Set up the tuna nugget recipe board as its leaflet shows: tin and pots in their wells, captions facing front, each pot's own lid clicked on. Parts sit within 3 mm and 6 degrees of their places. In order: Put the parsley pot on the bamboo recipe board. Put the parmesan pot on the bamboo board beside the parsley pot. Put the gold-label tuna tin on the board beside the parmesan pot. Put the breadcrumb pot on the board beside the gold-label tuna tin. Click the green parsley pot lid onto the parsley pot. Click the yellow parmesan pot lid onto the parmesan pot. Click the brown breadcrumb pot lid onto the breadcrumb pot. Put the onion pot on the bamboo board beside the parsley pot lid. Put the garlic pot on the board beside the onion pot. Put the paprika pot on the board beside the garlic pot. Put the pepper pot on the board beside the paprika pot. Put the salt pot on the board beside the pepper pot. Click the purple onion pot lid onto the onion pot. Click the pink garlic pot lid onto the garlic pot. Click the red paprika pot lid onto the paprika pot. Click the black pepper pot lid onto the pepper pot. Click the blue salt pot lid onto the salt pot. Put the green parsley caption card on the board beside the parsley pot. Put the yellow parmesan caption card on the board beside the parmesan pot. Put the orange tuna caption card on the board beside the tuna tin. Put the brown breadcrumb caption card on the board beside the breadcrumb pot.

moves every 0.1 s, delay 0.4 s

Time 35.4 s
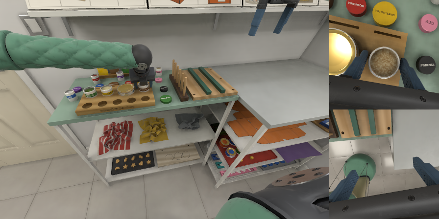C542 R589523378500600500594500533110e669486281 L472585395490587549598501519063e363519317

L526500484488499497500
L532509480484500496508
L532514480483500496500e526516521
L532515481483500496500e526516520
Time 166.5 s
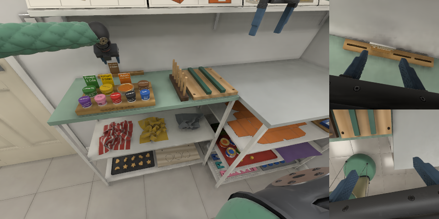C542 R589523378500600500594500533110e669486281 L421572438488579559598500520063e349520306

hold
L500501501
L500504504
L499506505
L498507505501500500500
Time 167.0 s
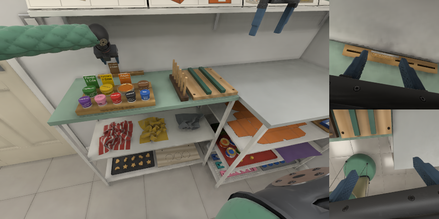C542 R589523378500600500594500533110e669486281 L420573440488579560598500520063e350521306

L498505504
L498503503
L499501501
L499501500
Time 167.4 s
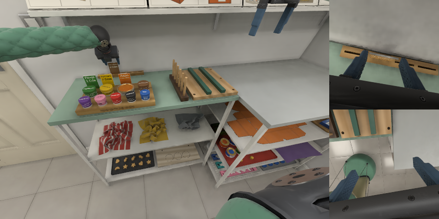C542 R589523378500600500594500533110e669486281 L420576442488579560598500520063e351523308

hold
hold
L500498499500500500485
hold
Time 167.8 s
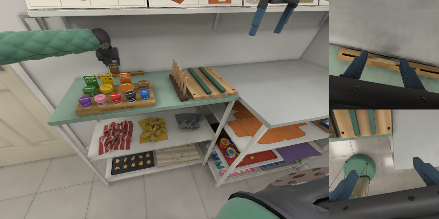C542 R589523378500600500594500533110e669486281 L420578444488579560598500520063e351524309

hold
hold
hold
hold
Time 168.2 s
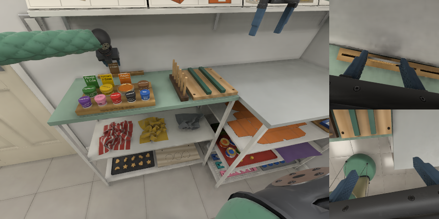C542 R589523378500600500594500533110e669486281 L420578444487579560598500520057e351524309

L499492498
L500486497
L502483495e504495502
L506484492e505492502
L516490486499500499500e506495504
L527498479498500499500e507499506
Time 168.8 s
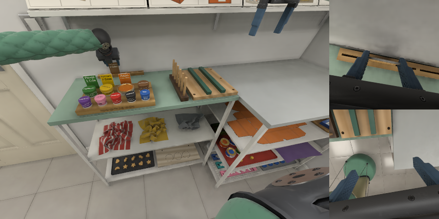C542 R589523378500600500594500533110e669486281 L420576444488579560598500520057e351523308

L537501473498500500500e510497508
L542501470498500500500e513496510
L545499469497500499500e516495512
L544497470496500499500e517494512
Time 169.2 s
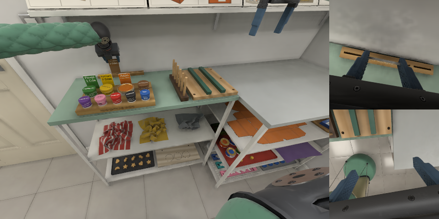C542 R589523378500600500594500533110e669486281 L425572440488579560598500520057e352520308

L545496470496500499500e519493513
L544495470497500499500e520494514
L540494472498500499500e519495513
L536494475498501499500e519495512
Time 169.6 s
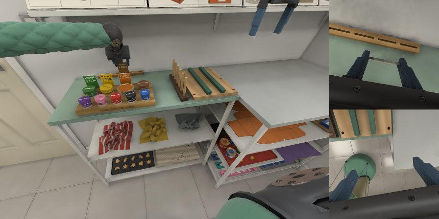C542 R589523378500600500594500533110e669486281 L443572427488582557598500520057e357516311

L527497480
L516499486499500500500
L507499493
hold
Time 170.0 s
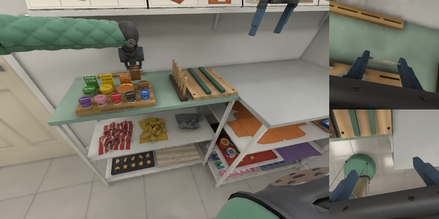C542 R589523378500600500594500533110e669486281 L460571416489584554598500520057e362513314

hold
hold
L499500498
L499502498501500500500
